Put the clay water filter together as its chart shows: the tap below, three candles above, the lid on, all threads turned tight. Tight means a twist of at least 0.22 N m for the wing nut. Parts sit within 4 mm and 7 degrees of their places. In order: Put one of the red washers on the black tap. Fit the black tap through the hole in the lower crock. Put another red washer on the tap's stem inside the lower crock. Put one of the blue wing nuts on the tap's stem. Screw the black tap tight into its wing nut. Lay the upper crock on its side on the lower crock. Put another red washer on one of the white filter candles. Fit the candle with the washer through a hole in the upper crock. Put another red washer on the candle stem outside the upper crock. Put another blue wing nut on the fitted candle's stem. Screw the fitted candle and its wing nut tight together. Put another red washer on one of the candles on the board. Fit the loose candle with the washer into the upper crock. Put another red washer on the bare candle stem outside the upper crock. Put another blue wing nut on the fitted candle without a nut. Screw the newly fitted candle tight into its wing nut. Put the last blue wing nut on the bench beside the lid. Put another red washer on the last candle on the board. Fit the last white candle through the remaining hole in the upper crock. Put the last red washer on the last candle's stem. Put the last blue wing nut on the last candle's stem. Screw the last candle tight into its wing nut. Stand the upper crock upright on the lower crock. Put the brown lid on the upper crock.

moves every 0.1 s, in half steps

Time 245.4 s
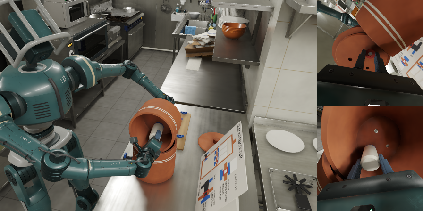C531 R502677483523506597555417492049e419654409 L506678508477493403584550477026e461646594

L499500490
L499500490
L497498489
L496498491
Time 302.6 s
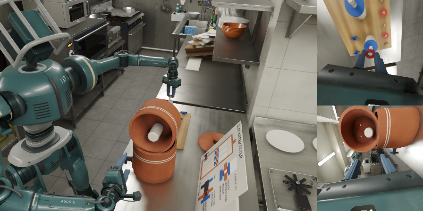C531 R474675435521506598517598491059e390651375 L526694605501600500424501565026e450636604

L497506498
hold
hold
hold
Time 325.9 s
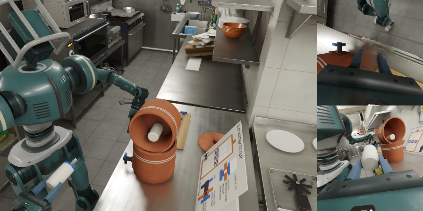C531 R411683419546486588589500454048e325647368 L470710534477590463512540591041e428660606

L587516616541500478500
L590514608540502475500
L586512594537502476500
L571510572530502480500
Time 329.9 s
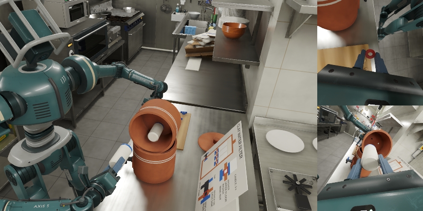C531 R470664427533503594566428479048e377658371 L488703542463585463414484548028e445651603

R611464516478492462500e620476549 L501452454507424560500
R601468513481494466500e609470555 L506452457510426562500
R578474509486494473500e586468550 L512452460513430565500
R554482506491496481500 L514450460513432568500
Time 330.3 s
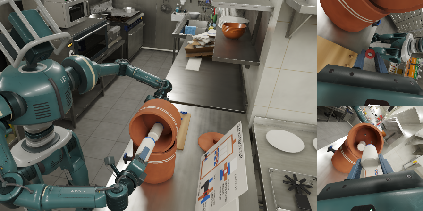C531 R490657430529508595549413492048e400651382 L488694534453571447415447504028e451646601

R529492503 L519450463514434571500
R509496501499500497500 L525454466516438572500
L530454469516442576500
L533456471516444579500
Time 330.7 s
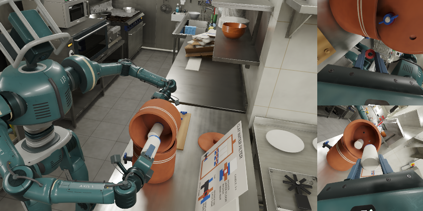C531 R495655430529510595544410496048e405650385 L494682526449547428470412463028e455646599

L537460476517450582500
L542460480515454585500
L547460483514458587500
L550464490513460589500
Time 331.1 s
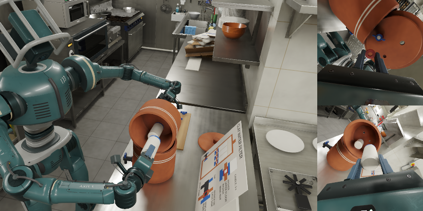C531 R495656430529510595544410496048e404650385 L503673521453525415540420455028e459651594

L554466495510466589500
L557468501508470590500
L559474507505476586500
L554480511502480580500
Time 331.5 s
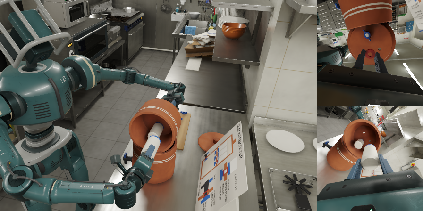C531 R495656430529510595544410496048e404650385 L515667521464502407588467465028e462654589

L542488511499486564500
L530494508500490544500
L516498505500496523500
hold
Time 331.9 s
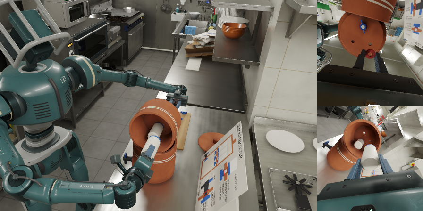C531 R495656430529510595544410496048e404650385 L522665523472491405596500472028e464656586

hold
hold
hold
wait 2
R510504522 L496494484
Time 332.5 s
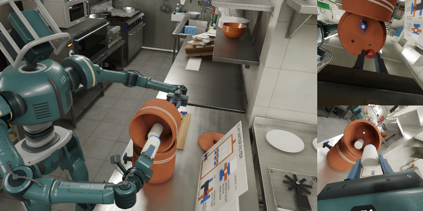C531 R495656430529510595544410496048e404650385 L522665523472491405596500472028e464657586

R523510544500502500500 L491488467499500502500
R532514560 L488486458497500501500
R532514565 L488486458
R530512571 L488486461
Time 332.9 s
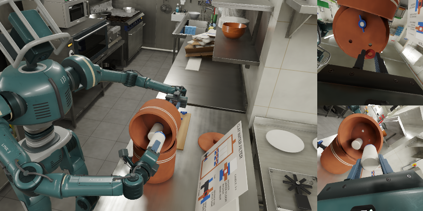C531 R501658442529510595544410496048e410651392 L520662515472489405596500472028e463657587

R529510570 L491488467
R528510572 L495494481
R527510569 L497498494
R525508561
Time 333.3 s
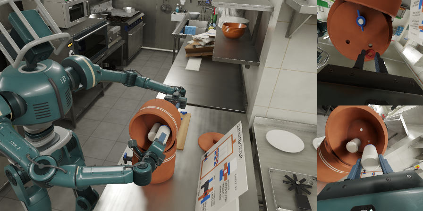C531 R507661457529510595544410496048e416652401 L518660510472490405596500472028e463656587

R519506551
R511502529
hold
hold
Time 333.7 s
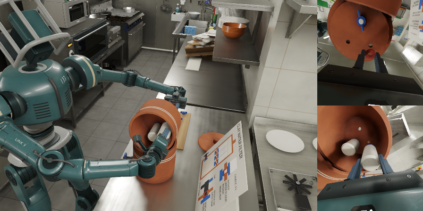C531 R510662464529510595544410496048e419652406 L518660510472490405596500472028e463656587

R499498497500500500500
hold
R500500500
hold
hold
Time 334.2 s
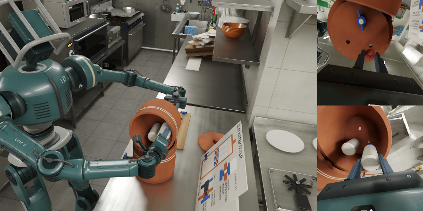C531 R510662464529511595544410496048e419652406 L518660510472490405596500472028e463656587

hold
R492494514
R487490527
R486492531500498500500
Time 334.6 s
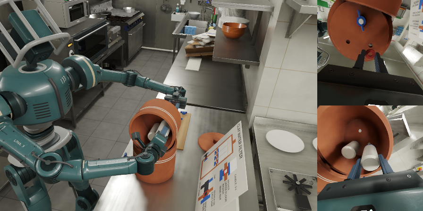C531 R508661467529511595544410496048e418653405 L518660510472490405596500472028e463656587

R490494529
R493496519
hold
hold
hold
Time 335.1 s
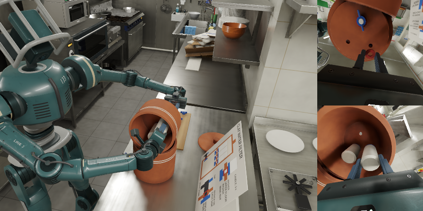C531 R507660471529511595544410497048e417653404 L518660510472490405596500472028e463656587

R502500501
R502500504
R502500508
R503500511
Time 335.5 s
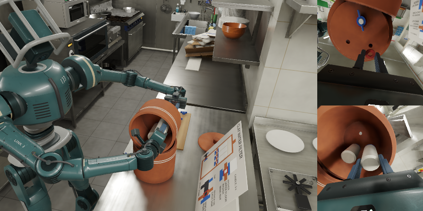C531 R507661471529511595544410497048e418653405 L518660510472490405596500472028e463656587

R502500513
R503500511
R503500511
R504500509
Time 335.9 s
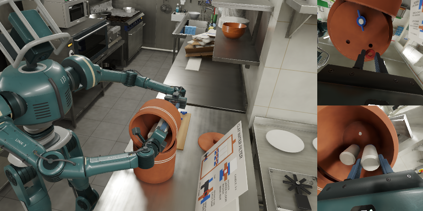C531 R508661474529511595544410497048e419653407 L518660510472490405596500472028e463656587

R503500511
R503500511
R503500511
R503500511
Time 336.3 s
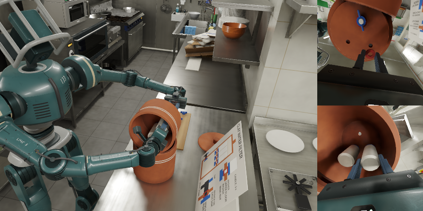C531 R509661476529511595544410497048e419653409 L518660510472490405596500472028e463656587

R503500511
R503500511
R503500511
R504500509
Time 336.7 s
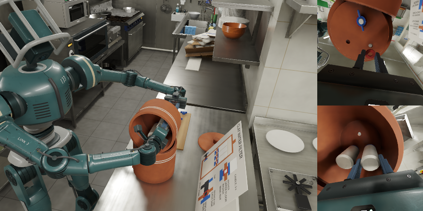C531 R509661479529511595544410497048e420653411 L518660510472490405596500472028e463656587

R504500509
R503500511
R503500511
R503500511
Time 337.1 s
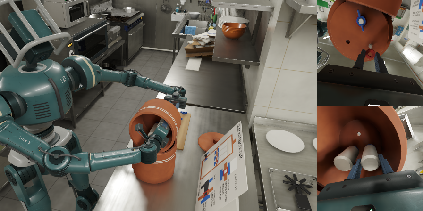C531 R510662481529511595544410497048e421653412 L518660510472490405596500472028e463656587

R503500511
R503500511
R500500500
hold
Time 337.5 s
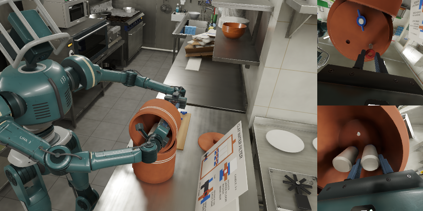C531 R510662482529511595544410497048e421653414 L518660510472490405596500472028e463656587

hold
R500498500
hold
hold
L497508494
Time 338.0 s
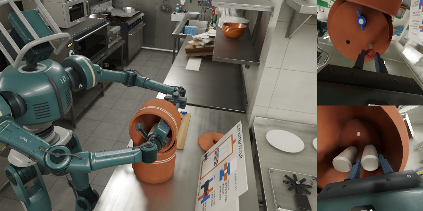C531 R511662482528511595544410497048e421653413 L518660510472490405596500472028e463656587

L494514490
L494516487
L494512487
L496506491
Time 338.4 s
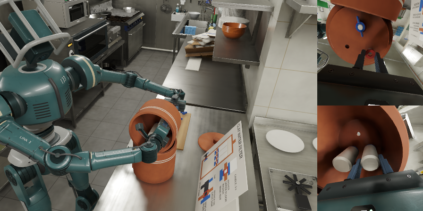C531 R511662482529511595544410497048e421653413 L517663508472489405596500472028e463658587

hold
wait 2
L498500496
L498500492
L497500489
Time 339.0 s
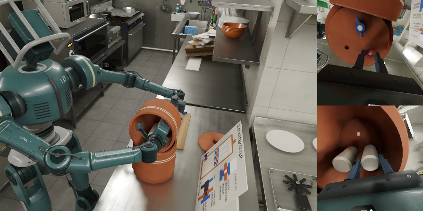C531 R511662482529511595544410497048e421653413 L517663507472490405596500472028e463658587

L496498491
L496498491
L498498492
L497500489
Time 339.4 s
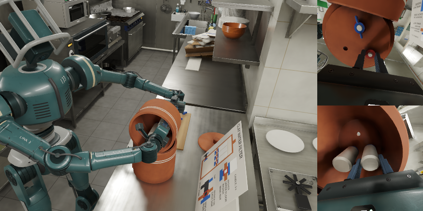C531 R511662482529511595544410497048e421653413 L516663504472489405596500472028e463658587

L497500489
L496500491
L498498492
L500500500
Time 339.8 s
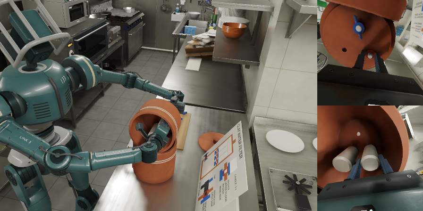C531 R511662482529511595544410497048e421653413 L516663503472490405596500472028e463659586

hold
hold
hold
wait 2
L500500500500500500510
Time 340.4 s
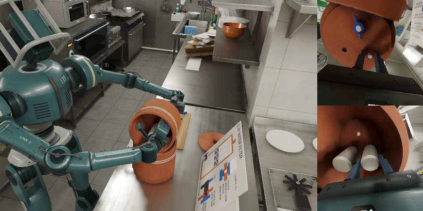C531 R511662482529511595544410497048e421653413 L516663503472489405596500472028e463659586

hold
hold
hold
hold
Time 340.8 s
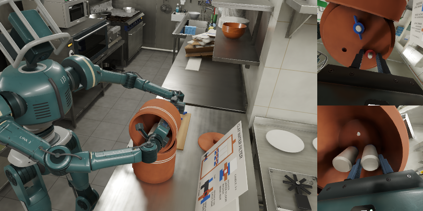C531 R511662482529511595544410497048e421653413 L516663503472489405596500472038e463659586

hold
L506500522
L513504545
L517512554505500499500
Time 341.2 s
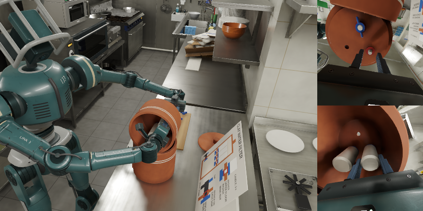C531 R511662482529511595544410497048e421653413 L517663507472490405596500472038e463658587

L519524551514500496500
L524548542532498493500
L533572538552494491500
L543584546563488491500
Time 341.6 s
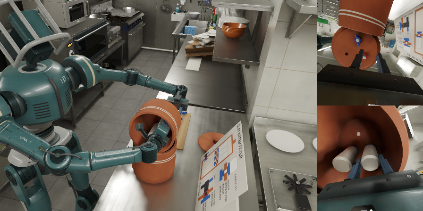C531 R511662482529511595544410497048e421653413 L524676518475519405597502475038e465654587

L551588560567484493500
L555586576567478497500
L557584589567472500500
L555576604565468503500
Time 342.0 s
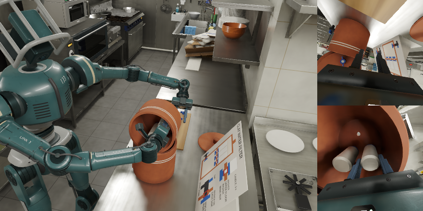C531 R511662482529511595544410497048e421653413 L536694535491562422600509495038e467649587

L548568612561464506500
L540562621560462508500
L530554627559460509500
L519546629557458510500
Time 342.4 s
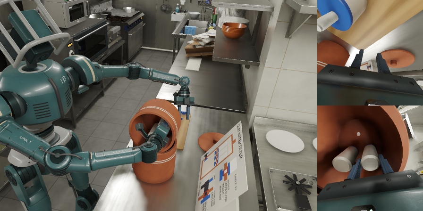C531 R511662482529511595544410497048e421653413 L544707561504590456595510528038e468645588

L509540631555456513500
L498532626552456514500
L487522613546460513500
L484514590538468511500
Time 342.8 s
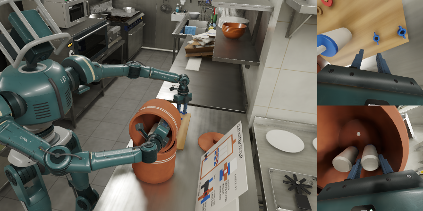C531 R511662482529511595544410497048e421653413 L543713587503600491581503558038e468644588

L486510564527478509500
L493506531513488505500
hold
L498500499
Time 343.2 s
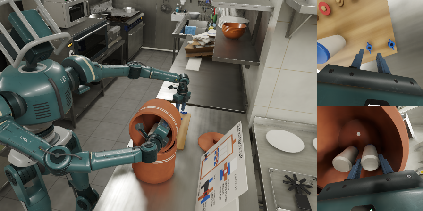C531 R511662482529511595544410497048e421653413 L542714593500600500576500565038e469644587

hold
hold
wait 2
L501518498500502500500
L499536497500504500500
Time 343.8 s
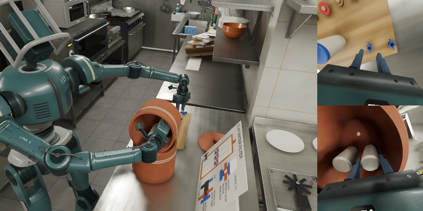C531 R510662482529511595544410497048e421653413 L542716592500600500577500564038e469644587

L499548495500504500500
L499550497501504498500
L499546497
L500534500
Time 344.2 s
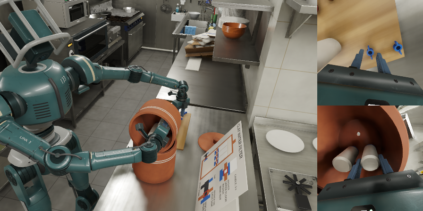C531 R511662482529511595544410497048e421653413 L542726591500600500578500562038e470649584

L500518500
hold
hold
L500498500500500500462
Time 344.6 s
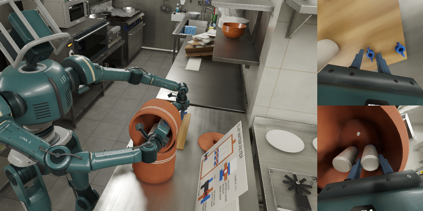C531 R511662482529511595544410497048e421653413 L542728591500600500578500562038e471650582

hold
hold
L500500500
hold
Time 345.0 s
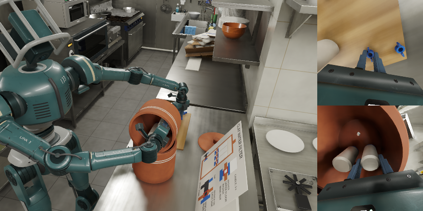C531 R511662482529511595544410497048e421653413 L542728591500600500578500562020e471650582

hold
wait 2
L498478499499500502500
L493456500496500502500
L475438506484496504500
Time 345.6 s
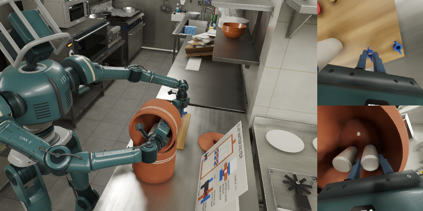C531 R511662482529511595544410497048e421653413 L541722591499600498578502562020e470648585

L456428504469492510500
L443406487451490516500
L437388465439488522500
L445382440432488525500
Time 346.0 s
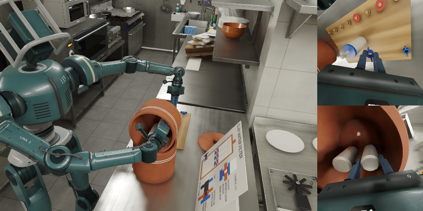C531 R511662482529511595544410497048e421653413 L529702588489592462571534562020e463639594

L457382419431488527500
L468388400434490526500
L477398389438490526500
L484410382443492527500
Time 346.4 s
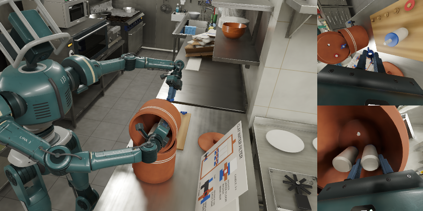C531 R511662482529511595544410497048e421653413 L522679567478562425556571542020e461636596

L488420375443494527500
L493434369443494527500
L500446366445496526500
L510460364445496526500
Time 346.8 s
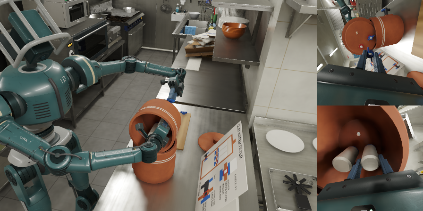C531 R511662482529511595544410497048e421653413 L521665539472523407539591510020e462639595

L517474368447498527500
L518488386456498523500
L514498404468498516500
L504500426483498509500
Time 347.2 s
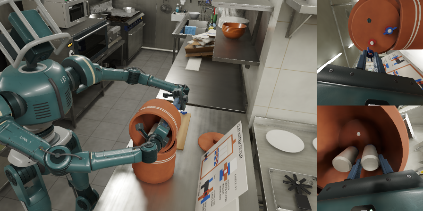C531 R511662482529511595544410497048e421653413 L524663516471491405525595483020e467652586

L495498446494500503500
L494498471
hold
hold
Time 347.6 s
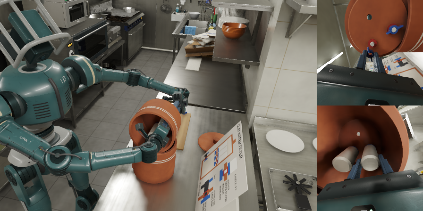C531 R511662482529511595544410497048e421653413 L523662510471489405525595482020e468654584

hold
hold
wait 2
L488504497
L476506493
